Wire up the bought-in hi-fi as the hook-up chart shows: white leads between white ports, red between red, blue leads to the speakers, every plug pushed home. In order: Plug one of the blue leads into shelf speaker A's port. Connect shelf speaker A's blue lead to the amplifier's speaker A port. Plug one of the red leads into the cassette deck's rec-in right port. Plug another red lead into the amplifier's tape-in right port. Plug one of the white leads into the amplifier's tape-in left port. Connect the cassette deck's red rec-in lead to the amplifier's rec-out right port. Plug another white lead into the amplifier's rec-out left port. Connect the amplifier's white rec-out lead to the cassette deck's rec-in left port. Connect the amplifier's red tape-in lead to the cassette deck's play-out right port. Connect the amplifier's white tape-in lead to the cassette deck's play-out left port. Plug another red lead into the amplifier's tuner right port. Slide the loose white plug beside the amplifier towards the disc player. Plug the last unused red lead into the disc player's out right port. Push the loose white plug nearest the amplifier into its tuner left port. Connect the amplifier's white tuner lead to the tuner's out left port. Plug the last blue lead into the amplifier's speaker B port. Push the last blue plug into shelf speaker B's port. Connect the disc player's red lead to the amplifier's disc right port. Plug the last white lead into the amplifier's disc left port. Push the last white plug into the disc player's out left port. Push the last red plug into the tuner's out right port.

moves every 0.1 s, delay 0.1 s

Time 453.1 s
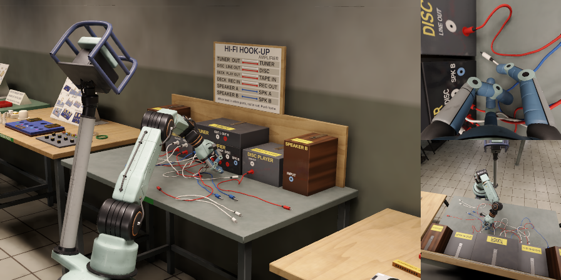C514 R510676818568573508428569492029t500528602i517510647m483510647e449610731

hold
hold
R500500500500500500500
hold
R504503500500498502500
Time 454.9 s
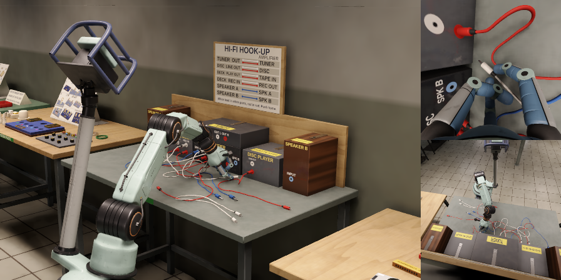C514 R521686819555582517422558478025t500528602i515505645m484507646e457612730

R502509501499500500500i484495491m502501501
Ri485494490m514494493
Ri486494489m516495491
hold
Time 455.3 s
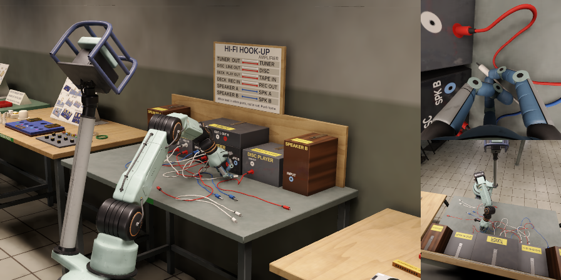C514 R521687819555582517421558477014t500528602i505500640m488501643e458613730

Ri486497489m513499493
Rt500500498m512501495
hold
Ri485497490m511502496
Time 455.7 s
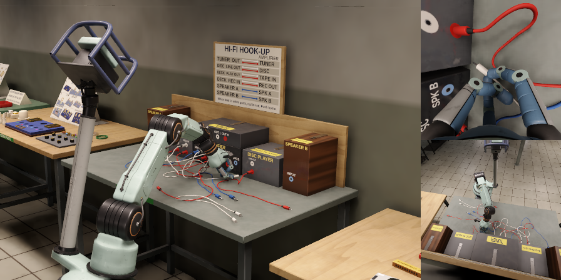C514 R521688819555582516422558477013t500528601i505499639m489499641e458613730

hold
Ri485497489
hold
R500500500
R500496500
R500492500
R500489500
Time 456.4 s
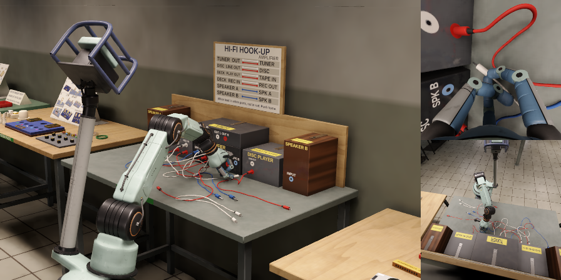C514 R521687819555582516421558477013t500528600i505499639m489499641e458613730

R500490500
R500494500
hold
hold
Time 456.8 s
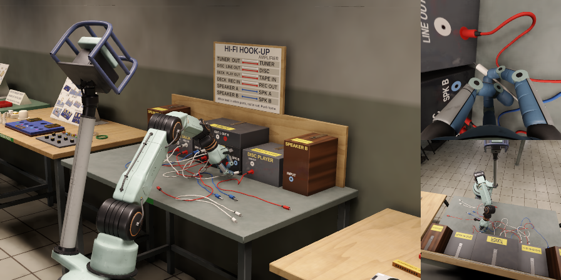C514 R521683819555582516421558477013t500528600i505499639m489499641e457612729

hold
R500498500
R500492500e499493499
R499485499e498486499
R499478499e497481499
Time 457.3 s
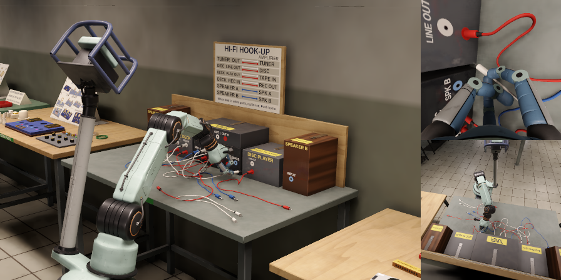C514 R521681819555582516422558477013t500528600i505499639m489499641e457609729

R500474500e497480499
R500472500e497479499
R500475500e497479499
R501478500e498480500
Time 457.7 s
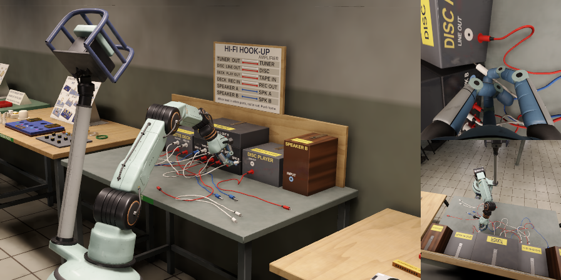C514 R521669818555582516422558477013t500528600i505499639m489499641e455600729

R501479500e498480500
R500480500e498481500
R500481501e499481500
R501481501e499481501
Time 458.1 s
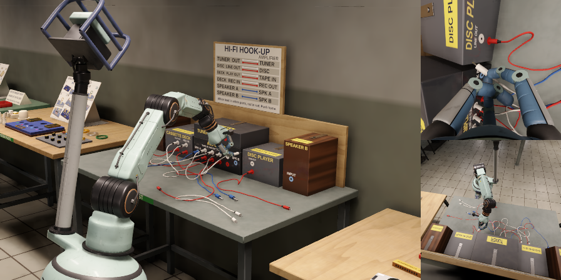C514 R521660819555582516422558477013t500528600i505499639m489499641e455592729

R501482500e499480500
R500488500e500482501
R500495500
hold
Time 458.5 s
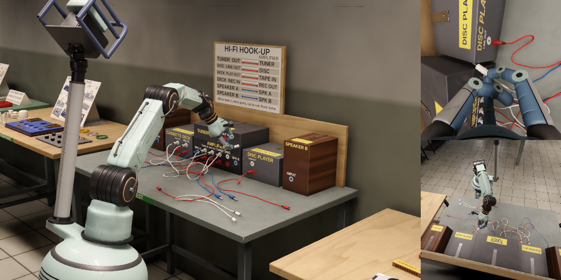C514 R521653819555582516422558477013t500528600i505499639m489499641e455585730

hold
hold
hold
R496498503501498500500
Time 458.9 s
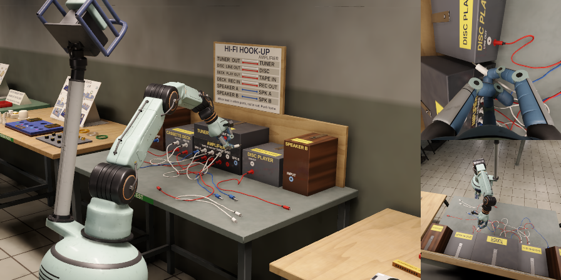C514 R521654819555582516422558477013t500528600i505499639m489499641e455585730

R491497506501496500500
R483496511502492500500
R475495516503489501500
R466492521504485501500
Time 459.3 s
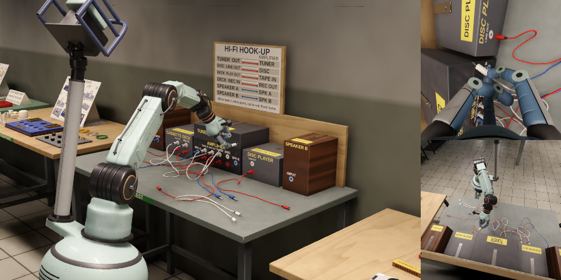C514 R516653823553581523424558472013t500528600i505499639m489499641e452582729

R460491526504482502500
R459491527504482502500
R463493527505482502500
R479499528504486502500
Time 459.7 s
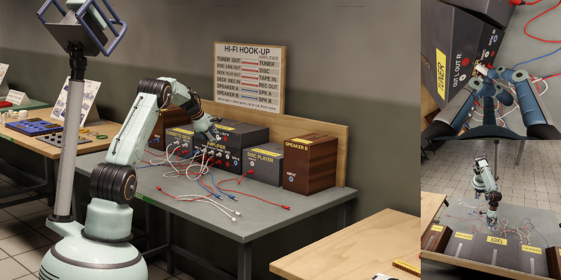C514 R499649834544581540432559457013t500528600i505499639m489499641e448579728

R498504526502491502500
R508507519501495501500
R509505511
R505502504
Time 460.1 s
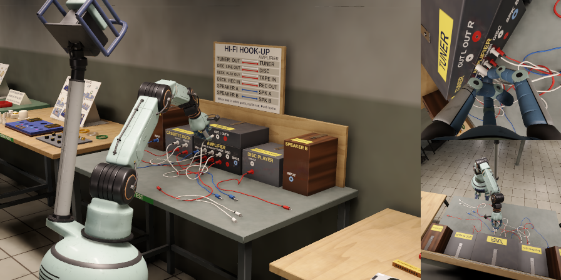C514 R497651844537580547436559450013t500528600i505499639m489499641e450586733

hold
hold
hold
R501502502
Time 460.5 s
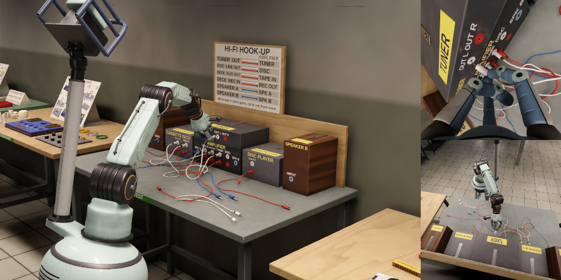C514 R498651845537580548436559450013t500528600i505499639m489499641e450586733

R502503503501500500500
R502504504
R502503503501501499500
R501503504
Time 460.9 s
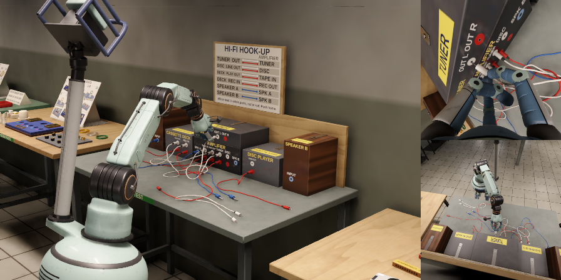C514 R499652846537579548436560451013t500528600i505499639m489499641e450588734

R500503504
R500503504
R500503504
R500503503
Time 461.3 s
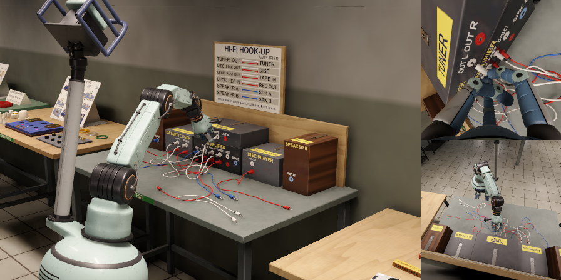C514 R499653848538579548436560452013t500528600i505499639m489499641e450590736

R500501503
R501496503
R501492503
hold
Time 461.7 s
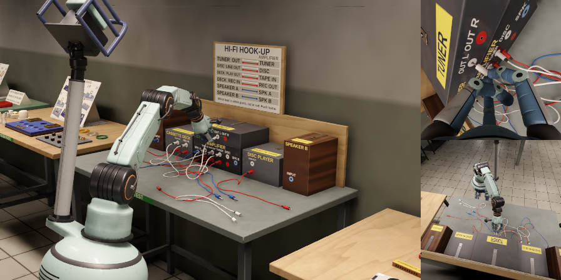C514 R499653849538579548436560452013t500528600i505500639m489500642e450592737

hold
R501499501
hold
hold
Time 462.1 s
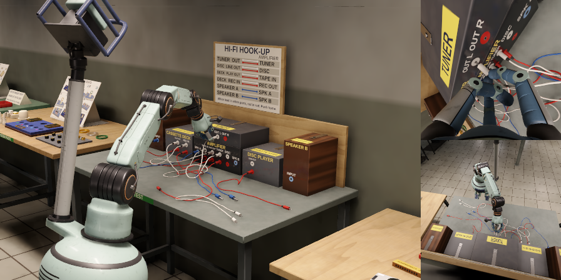C514 R499652849538579548436560452013t500528600i505501639m489501642e450592737

R502499501502500497500
R503498501505501495500
R504496503505501496500
R507496505503500497500
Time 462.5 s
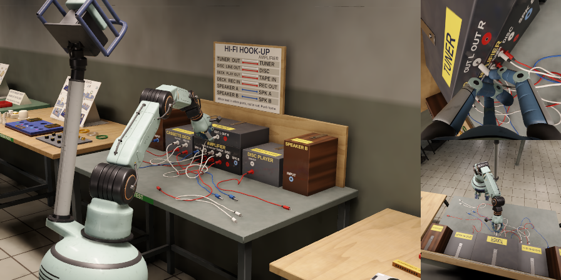C514 R500651849541575551438564455014t500528600i504502640m488502642e449589735

R509496507
R510496508
R511497509
R511498509
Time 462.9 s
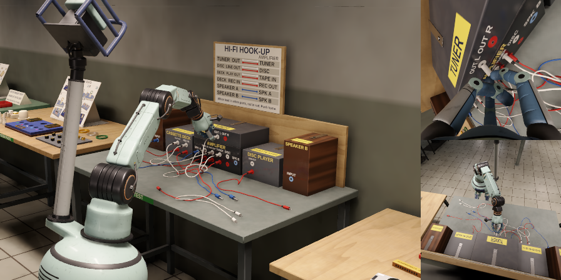C514 R502649851542574552440566455018t500528600i504508640m488506643e450592737

R509499508t500500501
R506499506
R503502503t500500502
R499505500
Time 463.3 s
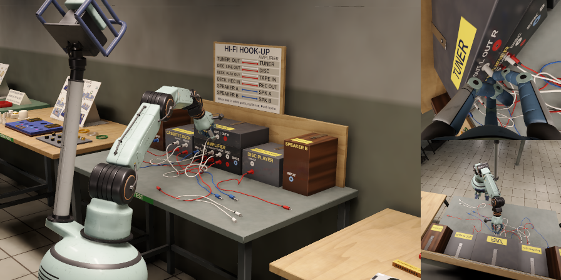C514 R503649851542574552440566455019t500528601i504509640m488508644e450592737

R496505497
R495505496
R496502497t500499497i485494489m513499494
Rm513501494
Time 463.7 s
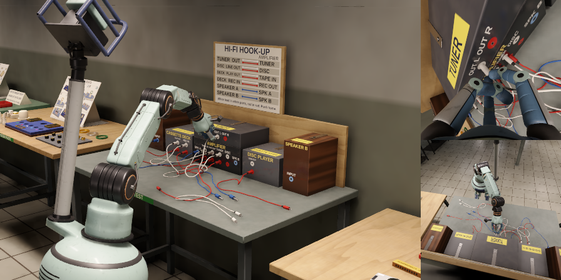C514 R501651850543574552440566456014t500528602i505500639m488500642e450590735

Ri485498490m514501494
Rm514500493
Rt500501501i506504503m496503499
Ri508505501m493504499
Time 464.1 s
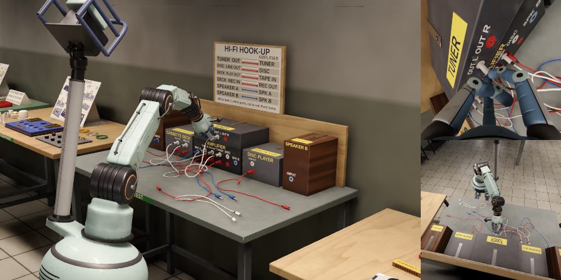C514 R501651850543574552440566456013t500527600i505500639m489499641e449590735

Rt500501502i507504500
Rt500500502i508505501m493505500
R501501500i509506505m496506504
Rt500499499i504504505m501505504
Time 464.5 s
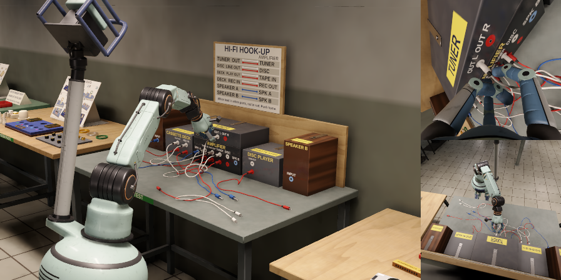C514 R501651850543574552440566456026t500528602i515506641m481505641e449589735

Rt500500498m504503503
Rt500500498i500501503m503502503
Ri500501502m501501502
hold
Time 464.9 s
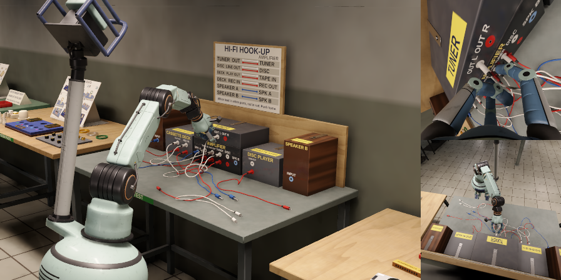C514 R501651850543574552440566456028t500528600i517510647m483509646e449589735

Rt500500501
hold
Rt500500502
R499499500t500500502
R497495497
R494491493500501500500
R489486484500504500500
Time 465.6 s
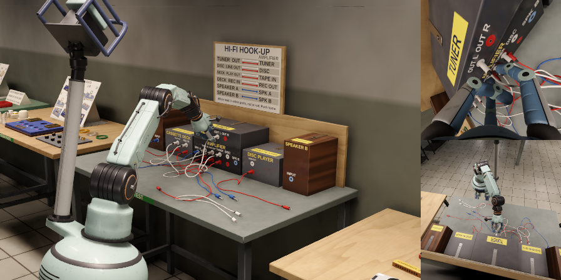C514 R499649848543574552440567456028t500528602i517510647m483509646e449587734

R485485475499509500500
R489497465499519499500
R497512459499528499500
R501519456498534498500
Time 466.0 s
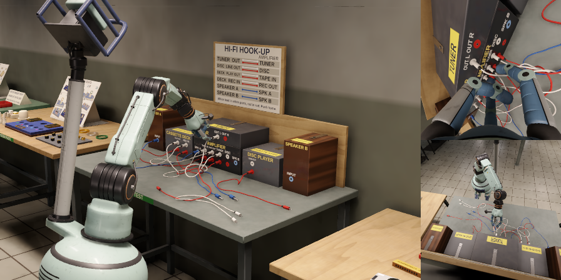C514 R495648834555574539431567472028t500528603i517510647m483509646e444578728

R502521455498536498500
R502522455498536498500
R503522455497536499500
R503522455496536500500
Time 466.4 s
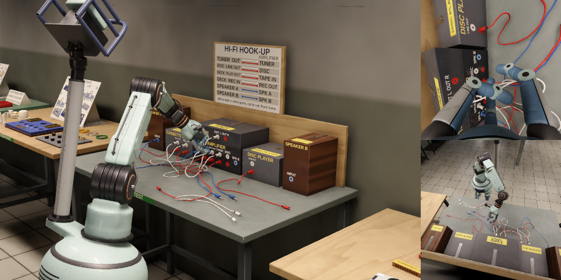C514 R497657813569573504427568508028t500528602i517510647m483509646e442580731

R503522455496536500500
R503523455497536500500
R504523455497536500500
R505523455497536501500
